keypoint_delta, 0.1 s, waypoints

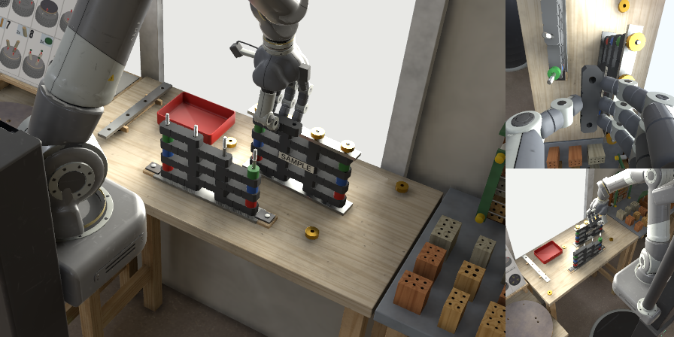R 105 906 1273, 8 99 12, 51 -14 85, 20, tips 0 -21 174, 30 22 177, 0 22 177, -30 22 177. Base. Camera 1975, 4 63 77, 100 -6 0

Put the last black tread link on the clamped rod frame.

R439504477506498510492503486t500518493i500490497m500491497r500490497 B500500500
